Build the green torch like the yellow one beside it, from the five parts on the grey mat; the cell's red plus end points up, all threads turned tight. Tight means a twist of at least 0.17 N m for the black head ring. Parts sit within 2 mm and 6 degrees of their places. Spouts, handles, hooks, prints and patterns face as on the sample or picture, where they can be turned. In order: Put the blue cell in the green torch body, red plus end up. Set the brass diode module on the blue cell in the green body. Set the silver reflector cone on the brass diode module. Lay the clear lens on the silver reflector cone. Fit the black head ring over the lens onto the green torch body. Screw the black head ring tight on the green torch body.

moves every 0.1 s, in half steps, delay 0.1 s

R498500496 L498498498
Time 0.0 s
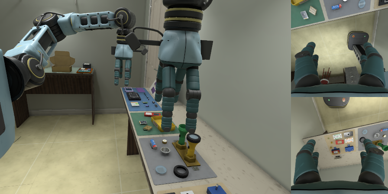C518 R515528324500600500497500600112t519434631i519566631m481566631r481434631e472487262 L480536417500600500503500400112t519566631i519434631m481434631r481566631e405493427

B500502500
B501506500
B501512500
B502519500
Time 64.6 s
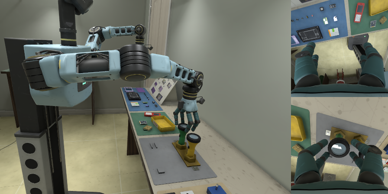C518 R551586423500600500555500417054t519465631i519535631m481535631r481465631e492515376 L489536543500600500503500400112t519566631i519434631m481434631r481566631e414493554

R498498498502360500500
R496500498502360500500e502510498
R498500498502360500500
R498498498500358500500
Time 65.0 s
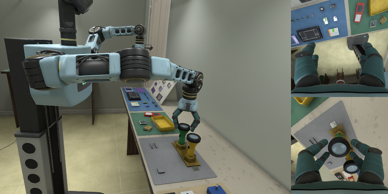C518 R551587423500600500599500485054t519465631i519535631m481535631r481465631e493517375 L489536543500600500503500400112t519566631i519434631m481434631r481566631e414493554

R498498498500358500500e502512504
R498498498500358500500
R498500496502360500500
R498500496502360500500e500506498
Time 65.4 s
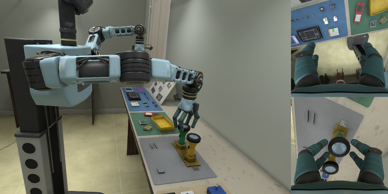C518 R551586423500600500577500564054t519465631i519535631m481535631r481465631e493518375 L489536543500600500503500400112t519566631i519434631m481434631r481566631e414493554

R498498498502360500500
R498498498500360500500
R496498498500358500500
R496500498500358498500e502506502
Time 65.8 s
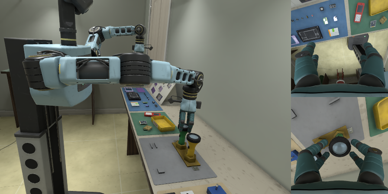C518 R552586423500600500505500600054t519465631i519535631m481535631r481465631e493520374 L489536543500600500503500400112t519566631i519434631m481434631r481566631e414493554

R498500498500358498500
R498498498500360498500
R498498498500360500500
R498498498500362500500i500499500m500499500e500506504
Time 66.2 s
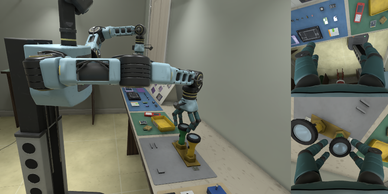C518 R551586423500600500429500570054t519465631i519535631m481535631r481465631e493521374 L489536543500600500503500400112t519566631i519434631m481434631r481566631e414493554

R498500498500372500500t499504500i500494500m500494500r500506500
R498500498500388500500t499503500i500497500m500497500r500503500
R496500498500426500500t500504500i500495500m500495500r500505500
R498498496500462500500t500501500i500499500m500501500r500500501
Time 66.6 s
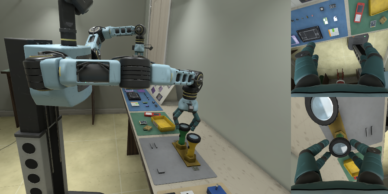C518 R551587423500600500400500505048t518468631i519532631m481532631r481468631e493522374 L489536543500600500503500400112t519566631i519434631m481434631r481566631e414493554

R498498496i500501500m500501500r500499500
Rt500505500i500495500m500495500r500505500
Ri500495500m500495500
Ri500495500m500499500
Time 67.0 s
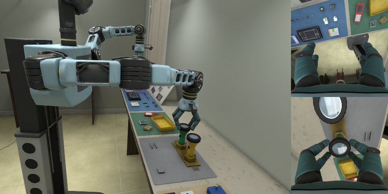C518 R551587423500600499400500495043t519470631i519530631m481530631r481470631e493522374 L489536543500600500503500400112t519566631i519434631m481434631r481566631e414493554

Rt500501500i500497499m500496499r500503499
Rt500504499i500491498m500490498r500508498
Rt500508498i500486497m500485497r500513497
Rt500509498i500486497m500485497
Rr500513497
Rm500487497
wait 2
R498498498500528500500
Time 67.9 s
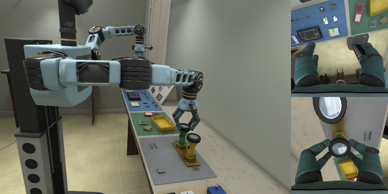C518 R551587423500600500400500495040t519472631i519529631m481528631r481472631e493522374 L489536543500600500503500400112t519566631i519434631m481434631r481566631e414493554

R498498498500560500500e498496504
R498498498500594500500
R498498498500616500500e498490506
R498500498500628500500
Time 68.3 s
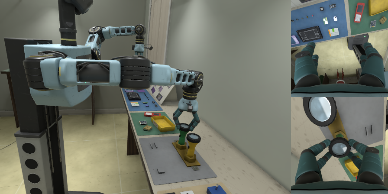C518 R551587423500600500403500523040t519472631i519529631m481529631r481472631e493522374 L489535543500600500503500400112t519566631i519434631m481434631r481566631e414493554

R496498498500632500500
R498498498500634500500
R498498496500634500500e498492502
R498498496500634500500
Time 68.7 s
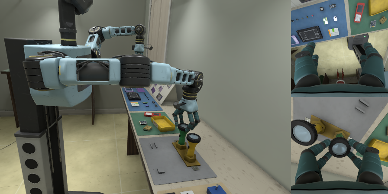C518 R551587423500600500446500584040t519472631i519529631m481529631r481472631e493521374 L489536543500600500503500400112t519566631i519434631m481434631r481566631e414493554

R498498498500634500500
R496500498500634500500
R498500498500634500500e498492506
R498498496500634500500
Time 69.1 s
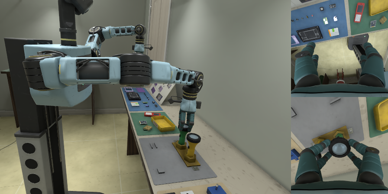C518 R551587423500600500522500597040t519472631i519529631m481528631r481472631e493520374 L489536543500600500503500400112t519566631i519434631m481434631r481566631e414493554

R498498498500634500500
R498498498500634500500
R498500498500634500500e501492508
R498498496498634500500
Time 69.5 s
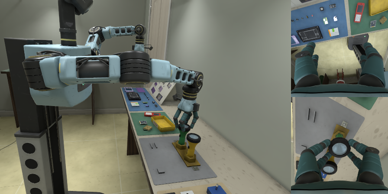C518 R551587423500600500585500552040t519472631i519528631m481528631r481472631e493519375 L489536543500600500503500400112t519566631i519434631m481434631r481566631e414493554

R498498496498636500500
R498498496500636498500e500492506
R498500498500632498500
R498498498500618498500
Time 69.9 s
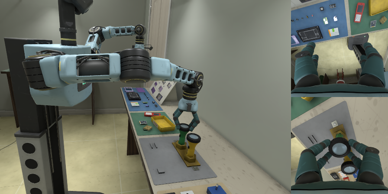C518 R551587423499600500597501475040t519472631i519528631m481528631r481472631e493517375 L489536543500600500503500400112t519566631i519434631m481434631r481566631e414493554

R498498496500600500500e499490508
R498498496500578500500
R498498498500560500500
R498500498500550500500
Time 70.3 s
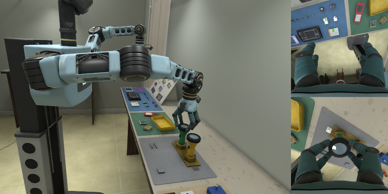C518 R551587423500600500563500423040t519472631i519528631m481528631r481472631e493515376 L489535543500600500503500400112t519566631i519434631m481434631r481566631e414493554

R498498498500544500500
R498498496500544500500
R498498496498544500500
R498498496498544500500
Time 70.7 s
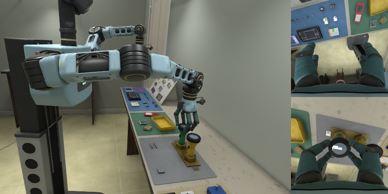C518 R551587423500600500539501408040t519472631i519528631m481528631r481472631e492515376 L489536543500600500503500400112t519566631i519434631m481434631r481566631e414493554

R498498498500542498500
R498498498500542498500
R498498496500544500500
R498498496500544500500e499492510
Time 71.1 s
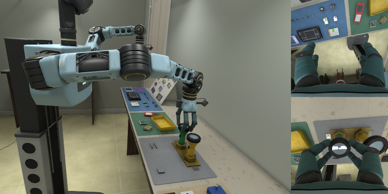C518 R551587423500600500515500401040t519472631i519528631m481528631r481472631e492515376 L489536543500600500503500400112t519566631i519434631m481434631r481566631e414493554

R498498496500542500500
R498498496500534500500
R498498496500526500500
R498498496500500500500
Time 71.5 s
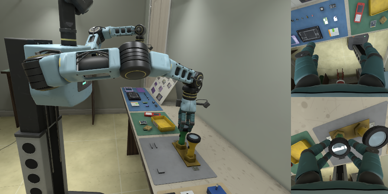C518 R551587423500600500491500400040t519472631i519528631m481529631r481472631e492513377 L489536543500600500503500400112t519566631i519434631m481434631r481566631e414493554

hold
hold
hold
hold
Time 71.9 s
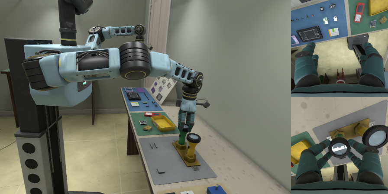C518 R551587423500600500491500400040t519472631i519528631m481528631r481472631e492514377 L489536543500600500503500400112t519566631i519434631m481434631r481566631e414493554

R498498498500500500500
R498498498500492500500
R498498498500484500500t500506499i500491498m500490498r500510498
Rt500502499i500497499m500497499r500503499
R498498498500492500500t500499500i500501500m500501500r500499500
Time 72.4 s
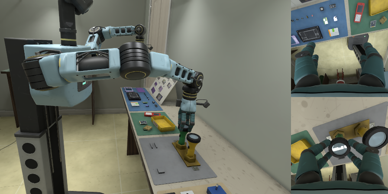C518 R551587423500600500496500400040t519472631i519528631m481528631r481472631e492514377 L489536543500600500503500400112t519566631i519434631m481434631r481566631e414493554

Rt500497500i500503500m500503500r500497500
Rt500495500i500504500m500505500r500495500
Rt500494500i500506500m500506500r500494500
hold
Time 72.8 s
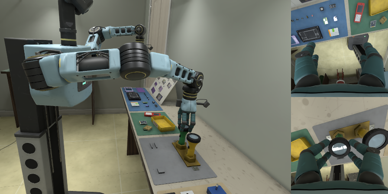C518 R551587423499600500499500400046t519469631i519531631m481531631r481469631e492514377 L489536543500600500503500400112t519566631i519434631m481434631r481566631e414493554

Ri500503500
R498496496t500498500i500503500m500503500r500497500
R496478496m500502500
R494454496t500494500i500506500m500506500r500494500
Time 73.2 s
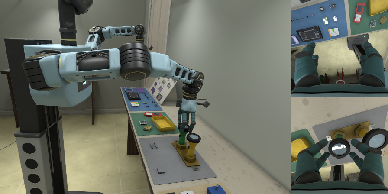C518 R551587423500600500499500400055t519464631i519535631m481536631r481464631e492514377 L489536543500600500503500400112t519566631i519434631m481434631r481566631e414493554

R484424499t500483500i500517500m500517500r500483500
R468406500t500473500i500528500m500528500r500472500e483442481
R446402502t499479501i500524500m500524500r500476500e478432470
R430408503t499487500e473430464
